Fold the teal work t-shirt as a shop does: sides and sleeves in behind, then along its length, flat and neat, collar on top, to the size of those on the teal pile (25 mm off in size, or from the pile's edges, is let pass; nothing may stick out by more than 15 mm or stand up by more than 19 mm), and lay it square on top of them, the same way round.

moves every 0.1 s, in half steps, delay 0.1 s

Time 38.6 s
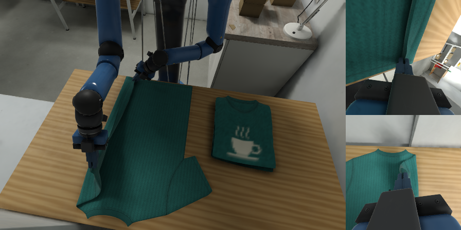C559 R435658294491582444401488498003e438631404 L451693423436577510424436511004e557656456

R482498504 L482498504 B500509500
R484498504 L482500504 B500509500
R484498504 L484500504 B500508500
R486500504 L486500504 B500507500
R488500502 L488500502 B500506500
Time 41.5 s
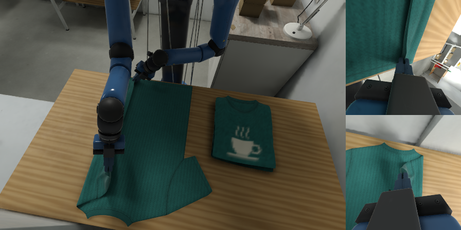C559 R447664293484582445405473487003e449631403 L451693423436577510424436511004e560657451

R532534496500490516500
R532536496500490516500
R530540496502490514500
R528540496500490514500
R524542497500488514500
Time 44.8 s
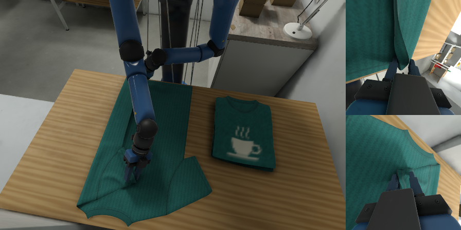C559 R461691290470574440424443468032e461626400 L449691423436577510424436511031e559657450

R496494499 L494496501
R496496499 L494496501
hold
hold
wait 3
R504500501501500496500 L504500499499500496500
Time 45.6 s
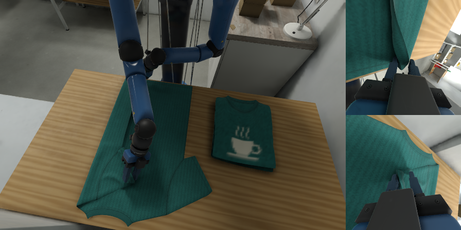C559 R460690290470574440424443468032e460626400 L448691424436576510424436511031e558657450

R508500503505500491497 L510500499499500490497
R515500506508500483500 L516502498498500484496
R519500508509500479496 L522502497497500478500
R522502511509500477500 L524502497495502476500
R526502511509500479500 L526502497495502478500
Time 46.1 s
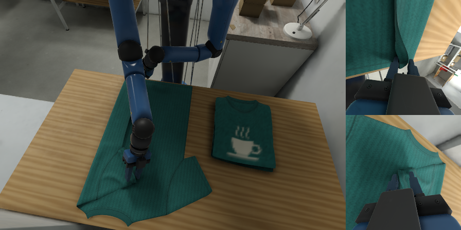C559 R463690291478580444418454466028e459626400 L451691423445583508418445512027e556657449

R530502512508500483500 L528502495498500484500
R534498512504500487500 L530500494498500488500
R534498514503500492500 L530500496499500490500
R532498512503500492500 L530500496499500490500
R524498513505500491500 L528498496499500490500
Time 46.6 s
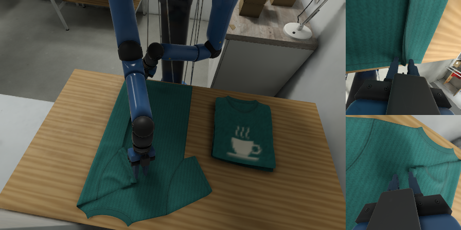C559 R472691294490585449413468463028e459628401 L459691422458590507411457514027e555657448

R516496512505502491500 L526498497499500492503
R512492513503504494500 L524496495497500494500
R508488513503504496503 L524494495495498495500
R508482513503504496500 L524490497495498493500
R507478511503504494504 L520486497495498495503
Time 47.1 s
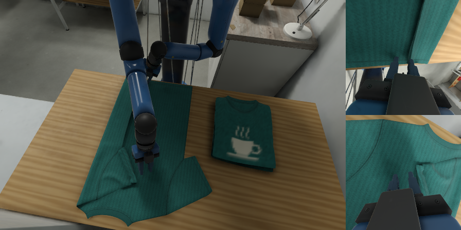C559 R476689298495588452410475464028e460629403 L466690420464593504408464514030e557657450

R505474509503506494500 L520484497495498495500
R503472510503506496500 L520480497495500495500
R505468509503504496500 L518478498495500495500
R505464509503504494503 L518476498495498495500
R503462508503506494500 L516474498495498495500
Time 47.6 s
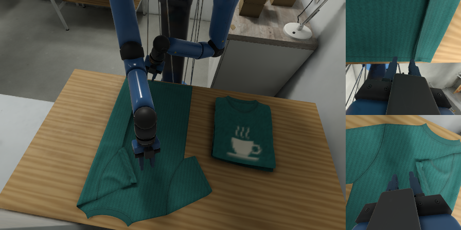C559 R478682300498589455407481468032e460631405 L472686420469595500406469515033e559657450

R503462506503506496500 L514474498495500495503
R502468504504504498500 L508478499496500497500
R502478502 L506486499498498496500
R500490502502500498500 L504494499
L500496500500500500500
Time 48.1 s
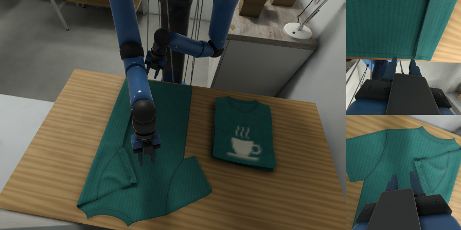C559 R478673302499590457405485471035e460630404 L475680419473596496405474515036e558657450

hold
L500500500
hold
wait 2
R490500501 L504500498
R480500501502500498497 L511500495498500498500
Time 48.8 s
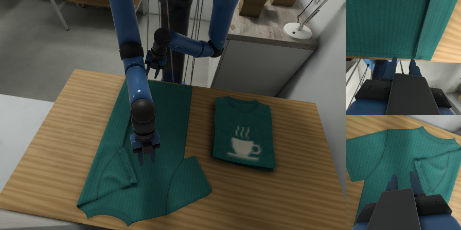C559 R478673302500591458405486471035e459630404 L475679419473596496405474515036e558657450

R470500502501498496500 L517498490498498498500
R462500503501496496500 L520498485498498498500
R452502502503496494500 L526500483496498497500
R446500501505496491500 L532502480496496497503
R444502503505496491494 L537500477496496497500
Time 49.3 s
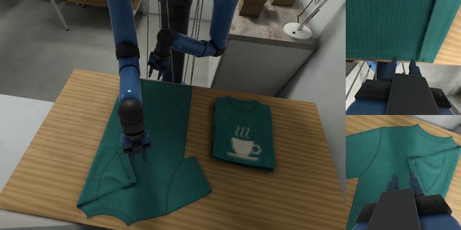C559 R469673302504591459405490469032e454632404 L480679416475597493404476514036e560657451

R444506505505496491491 L539498475496496497500
R446506507505494491500 L539500473496496497500
R448506507505494491497 L539500473495494495500
R452508504505496491500 L539500473495494495500
R458510503505496489496 L537500471496496497500
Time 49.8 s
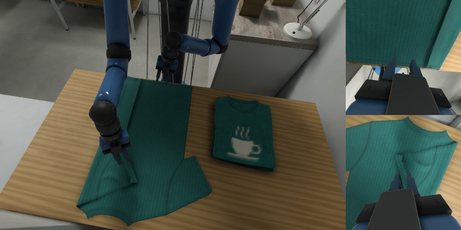C559 R454674304514592464407500464020e445632404 L491679409478597489403480511039e564656456

R464510505505494489500 L537500471494496497500
R466510504505494491497 L539498473493496495503
R472510504505496491500 L539498473495496495500
R476512505505496491496 L537498471496496497500
R480512504505494491500 L537500471496496497500
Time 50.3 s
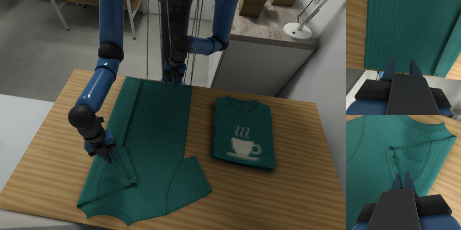C559 R445677305524592469409510460013e438630402 L501679401483597483402484508039e565655460

R486512504505494489500 L537500471495496495500
R492514503505496489500 L537498471493494495500
R496518502505496491500 L536498469493494495500
R500526502 L536498469495496495500
R502538502500498500491 L536496469495496495500
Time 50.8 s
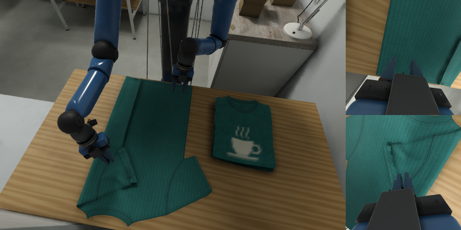C559 R441681305534591475412520456009e433626399 L511679393487597478401488504042e563655464

R504546503500500500500 L539496471495496495500
R507542505 L538496469495496495500
R517528508 L536494469493494495500
R526512513 L534494469493494495500
R534504518 L536494469495496495500
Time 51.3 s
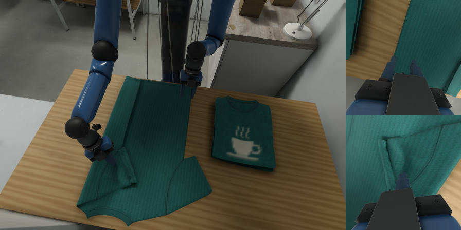C559 R443692307534591476413521456000e434627399 L521678385492596474400492500042e559655465

R539500519 L536494467495496495500
R539500519 L534494467495496495500
R539500521 L532494468495496495500
R539500519 L532494468495494495500
R539500519498500502500 L532494468495494495500
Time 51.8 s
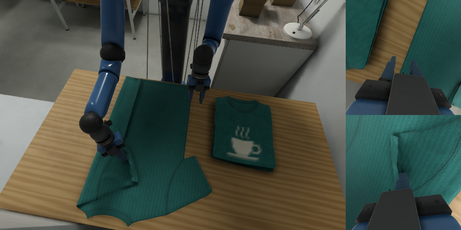C559 R453692312534591475413521456000e439634406 L531677376498595469400497497042e554656462

R541500519499498508500 L532494466495496495500
R543500519500498512500 L530494464496496497500
R536500516498500512500 L528494464496496499500
R526500517498502512510 L526494464498496498500
R514494518499506510508 L526494464498496498500
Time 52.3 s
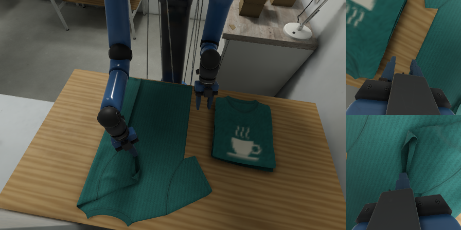C559 R464692317527593474411513455000e446639412 L539675366502594466400500493042e551657456

R504488520501510506513 L526492463498496500500
R500480518501512506500 L524494463498496500500
R500472518501512506513 L523494461498496498500
R500464516499512506500 L523494461498496498500
R500458516499512506506 L521492461498496500500
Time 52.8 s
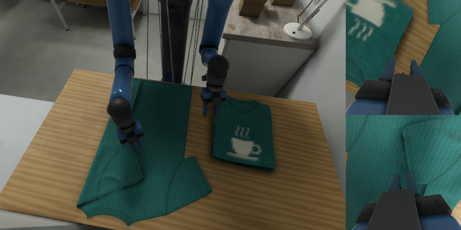C559 R466688322518594472407506464019e448643417 L546674356504593465401500489042e549657446

R500456514501510506500 L520494463498496500500
R499454510501510506503 L518494466
R499458508501510504500 L514494468498498500500
R499464506501508504500 L511496474498496500500
R499472506 L508496483
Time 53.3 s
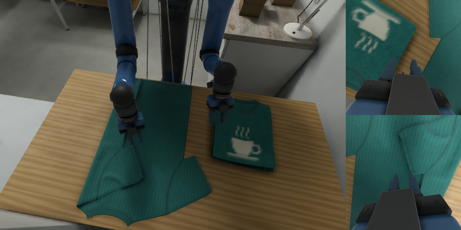C559 R466676325510595470404501473028e450644419 L551672346505593463401500486042e549657437

R499480504500504502500 L506496487
R500488502
R500496500500500500503
R500500500
hold
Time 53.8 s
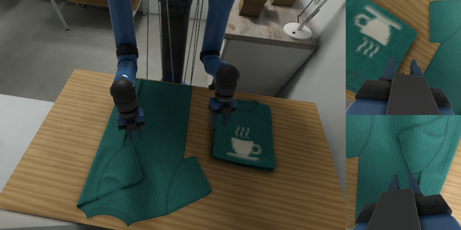C559 R466672326507595470403500476028e451643418 L553672343505593463401500485042e549657434

L500500500
hold
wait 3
B500502500
B500503500
B500504500
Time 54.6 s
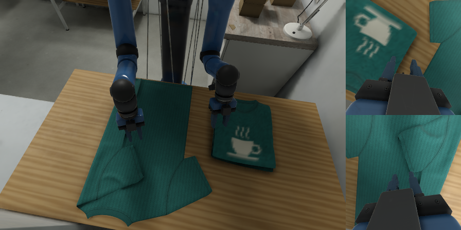C559 R466672326507595470403500476031e451643418 L553672343505593463401500485042e550657434

B500505500
B500507500
B500507500
B500508500
B500509500
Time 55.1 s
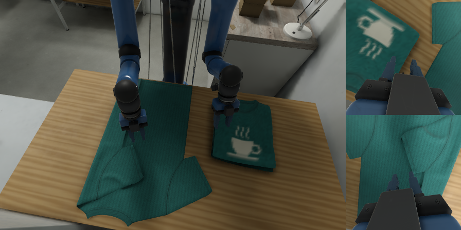C559 R469672325507595470403500476031e454643418 L556672342505593463401500485042e553657433

B500510500
B500510500
B500510500
B500510500
B500510500
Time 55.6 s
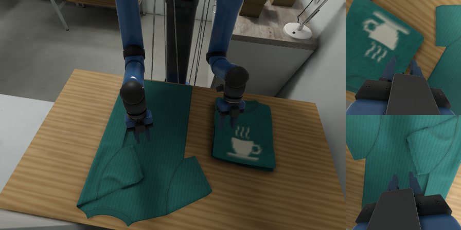C559 R474672324507595470403500476031e459643417 L561672341505593463401500485042e558657432

B500510500
B500510500
B500510500
B500509500
B500509500
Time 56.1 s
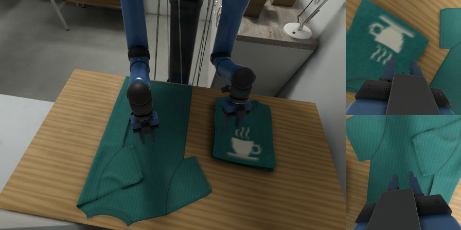C559 R479672323507595470403500476031e465643416 L567672340505593463401500485042e563657431

B500508500
B500507500
B500506500
B500505500
B500503500
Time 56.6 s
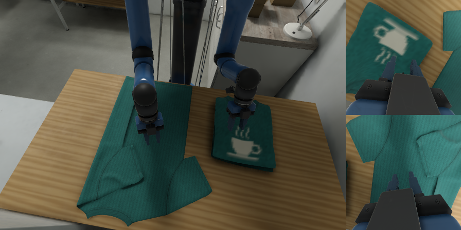C559 R484672322507595470403500476031e469643415 L571672339505593463401500485042e568657430

B500502500
hold
hold
hold
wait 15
R507500509500502500500 L497500492
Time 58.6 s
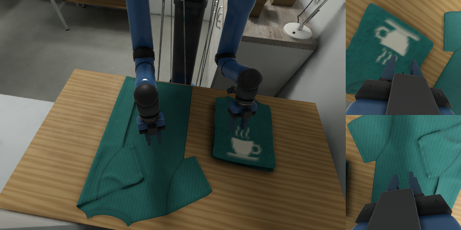C559 R485672322507595470403500476031e470643415 L572672339505593463401500485042e569657430

R515502522502504500500 L494500481500498500500
R525506535504506499500 L490500469498496500500
R532508544504506498503 L489498459498496500500
R535510554504508498500 L486500453498494498500
R538510560504510499505 L482500452498494498500
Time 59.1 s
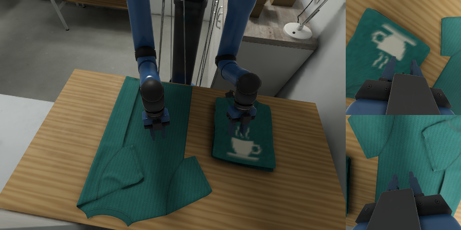C559 R490673330507596472402501480031e471646419 L570672332506592462402499483042e568656425

R538510560506510499500 L480500452498494500500
R538510560506510497500 L482500452498494500500
R536510562506510497500 L480502452496494499500
R534510562506508497504 L478504454496494499500
R534512562506508497500 L478502456498494500500
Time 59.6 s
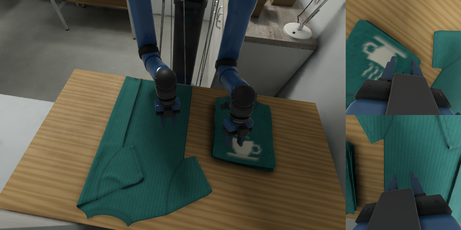C559 R500676346506597475401503490036e473651431 L565672319510592461403500477042e566653414

R532512562506510499500 L478502456498494500500
R530512563506510499500 L476504457498496500500
R528512563506508497500 L477504459498496500500
R528512565506506497500 L477504459498494498500
R526512565508506497503 L475506461498494498500
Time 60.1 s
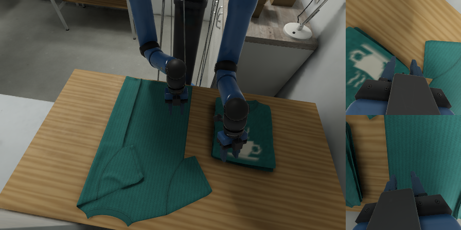C559 R508679363505598479400505498040e473654441 L559674307512591460404500472042e563649404

R526512565510506497500 L473508461498496500500
R526512565509506495500 L473512463498496500500
R526512565509506495500 L471514463498496500500
R525514567510506497503 L469516464498496500500
R525514567510506497500 L467518466498496500500
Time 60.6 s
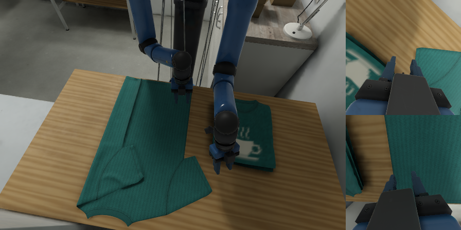C559 R516682382508599486400508505043e471656451 L551677296514590460406500467042e559644395

R525514567509506495500 L466520468500496500500
R523514568509506495500 L466522468500496500500
R521512568508506497500 L466524468498496500500
R520512564508506497500 L466522470498496500500
R517512558508504497500 L469520476498496500500
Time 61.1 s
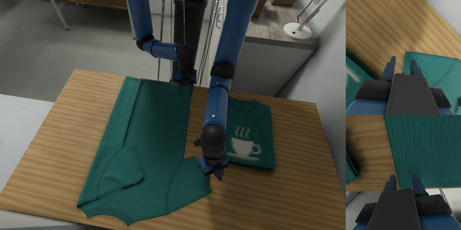C559 R522686400510599494401511512043e466657459 L542683286516590460407500463042e553637387

R512510545508504497500 L475516481
R508506531 L484512488
R504502518 L493504493
hold
L500498500500498500500
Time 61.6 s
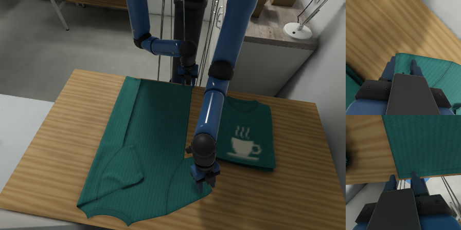C559 R525689411512599498402512515043e463657463 L537687282517590460408500461042e550632382

L500500502
hold
R500502498 L500502500
R499510494501500506500 L500510498
R499520490503500512500 L502518498
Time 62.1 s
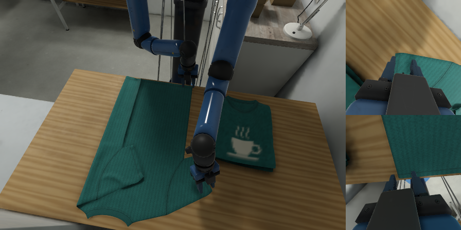C559 R525689411512599498402512515043e463657463 L536687282518590460408500460042e550632382

R498524486504500516500 L502522498
R498522486502500516500 L502522498
R499518492 L502520500
R500514498 L500514502
R498512502 L498510500
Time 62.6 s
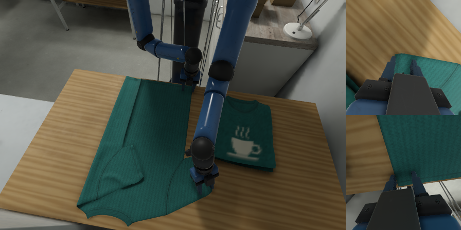C559 R525694408500600500401500515043e467657459 L537693281518590460408500460042e550631381

R498508502 L498508500
R500504500 L500506500
R500506500500500502497
hold
R500504500500500500495 L500506500500500500496
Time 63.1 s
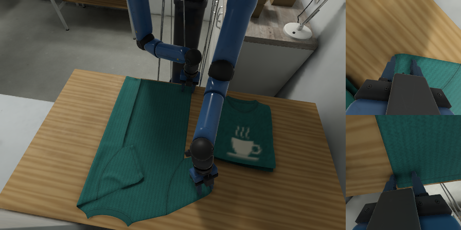C559 R525696408500600500401500515043e467657459 L537694281518590459408500460042e550630380

hold
R498504500500502498495 L498506500500500502491
R496504501
R496504501502500500496 L498506498502500500496
R494506501 L496506499
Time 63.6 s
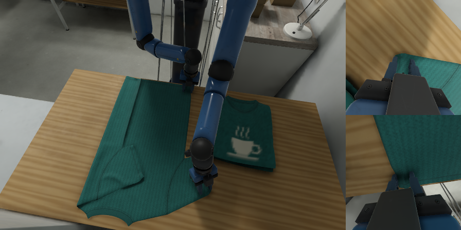C559 R524696408500600499401500516033e466657460 L536694281517590459408500460033e550630380

R494506501500500498496 L494506499500500500496
R494504501 L494504499
R494504501500500500496 L496506499500500502496
R492506501 L496506499
R494506501500500500496 L496506499500500500495
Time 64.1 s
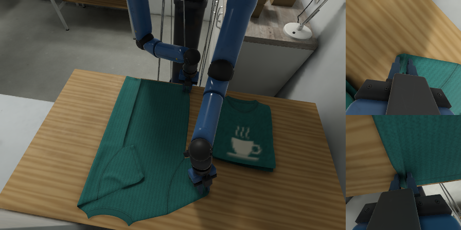C559 R523696408500600500401500516021e466657460 L535695280518590459408500460021e549629379

R494506501 L494506497
R494506501502500500495 L494506499502500500496
R492506501 L494506499
R492506501500500500497 L494506499500502500497
hold
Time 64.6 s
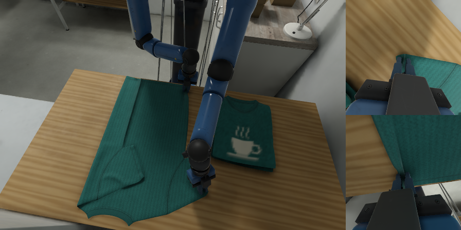C559 R522696409500600500401500516012e465657461 L534695280518590460408500460013e548627378

R492506501500500500497 L496506499500500502497
R492506501 L494506499
R492506501 L494506499
L494506497
R494506501
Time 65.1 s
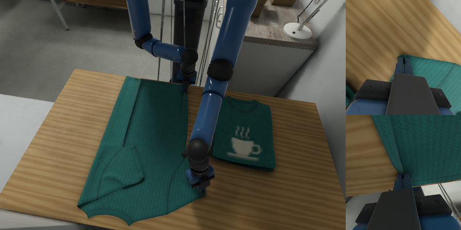C559 R521696409500600499401500516005e464657462 L533695279517590459408500461005e547627378

R494506501
L498506500
hold
hold
hold
R498500500 L498496500502502500500
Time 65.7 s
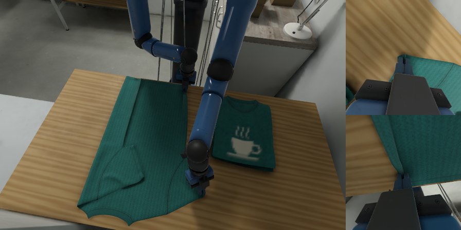C559 R520696409500600499401501516005e464657462 L533694279517590459408500461005e547626377

R500496500502500500500 L498486500
R500492500499500496500 L496478501500504498500
R498490502499500494500 L494472501498506498500
R498488502499500494500 L492466501498508498500
R496486502499500494500 L490462503500508498500
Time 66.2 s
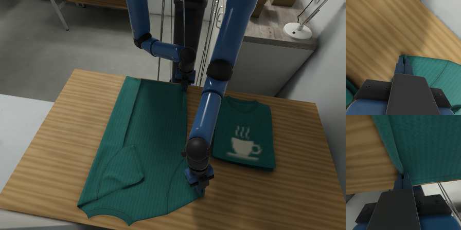C559 R520694409503600500401503515005e463658463 L531689279516589458407501464005e547628379

R494484501499500494500 L486460502500510498500
R494482501499500492500 L482456500498512498500
R492482501499500490500 L478454503498512496500
R490484503499500490500 L476454505499510496495
R488484503497500490500 L472458505499510496500
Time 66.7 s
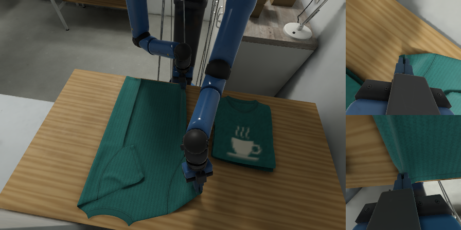C559 R518690409511599499402511515005e461657465 L527678280514589456403503474005e546630381

R488484503497500490500 L470460504498512498500
R488484503499500490500 L470460504498512498500
R488484502499500490500 L468462504498512498500
R484486502499500490500 L464464505498512498500
R482488504499500490500 L465468506499512496500
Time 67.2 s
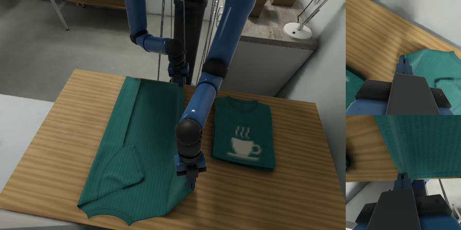C559 R515685410520598497403521515005e457657470 L518667281511588453401504485003e543629381

R482488504498500488500 L463470507498512496500
R480490504498500488500 L461472507498512498500
R480490503498500488500 L459474507498512498500
R480490504498500488500 L458476505498512498500
R478492505497500488500 L458478505498512498500
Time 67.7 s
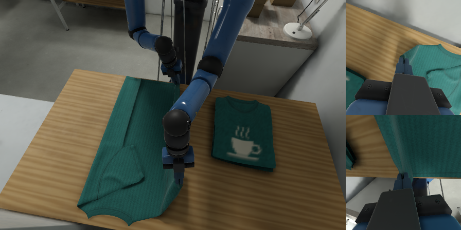C559 R509682411531595496406532515005e454656477 L507659283508586450400507496003e538627381

R476494505497500488500 L457480507498512498500
R476496505498500486500 L457484507498512498500
R478498505498500486500 L455486508498512498500
R476500505498502486500 L455486508498512498500
R476502505498502486500 L455490508498512498500
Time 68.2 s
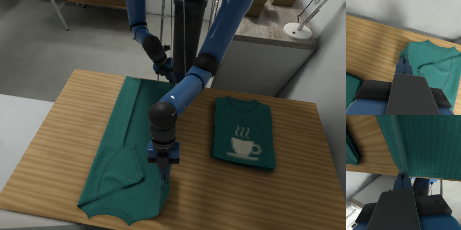C559 R503681412543590493411544514005e454654487 L495654285504585448401508507003e533624382

R476504505496500486500 L455494508498512498500
R474506505496500486500 L455494508498512498500
R474508505498500486500 L455496508498512498500
R476512503498500486500 L455500508500512498500
R478514505498500486500 L455502508500512498500
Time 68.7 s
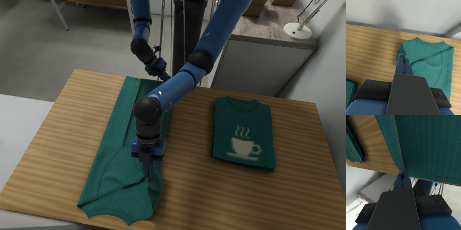C559 R496683413555583491418556513005e461651496 L483653286500584446402511517003e528621382

R478516505498500486500 L455504508500512498500
R480518504498500488500 L455506508500512498500
R482522504499500492500 L457508509500512498500
R486522504 L461510507498512496500
R488520503 L465512506497510492500
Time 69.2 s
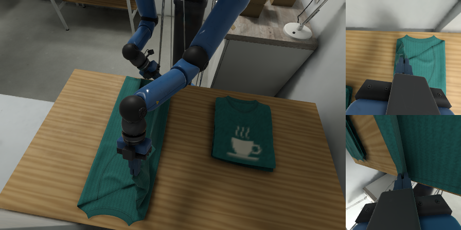C559 R491688414564576490424564512005e470650498 L471655289496584446405513528003e522617382

R492518501 L470510506497508492500
R494516501 L476506505497508494500
R496512501 L482506504499506496500
R498508502 L488504502499504496500
L494502501
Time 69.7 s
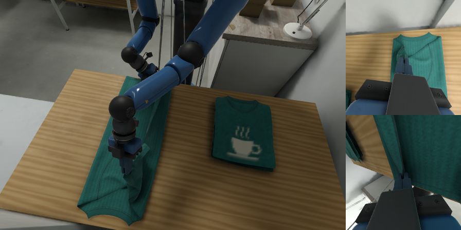C559 R489692414564577490424564512005e471650498 L464657290497583445408519534003e518613383

R500502500
R500500500
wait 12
R502500500 L502498500
R504500499 L504498499 B500498500
R508500499 L508500499 B500496500
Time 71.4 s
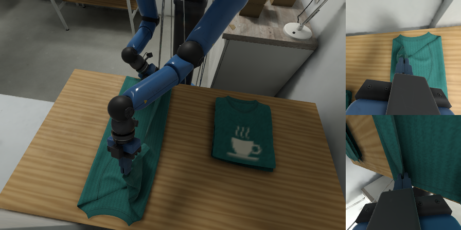C559 R489693414563577490424564512005e471650498 L463658290497583445408520534003e517612383

R510500499 L508500499 B500495500
R510500499 L510500497 B500494500
R514500498 L514498496 B500492500
R518498498 L518498496 B500491500
R520498496 L520500497 B500490500
